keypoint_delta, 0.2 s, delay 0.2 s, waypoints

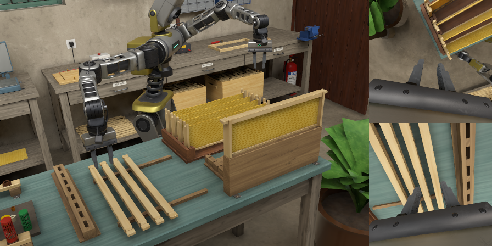R -334 652 1104, 0 100 0, -88 0 -48, 45. L 335 499 1688, 0 100 0, -98 0 20, 30. Base. Camera 801, -3 42 91, 100 6 0

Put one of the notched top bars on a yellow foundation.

R493502492498501499499501498 L500500500 B500500500
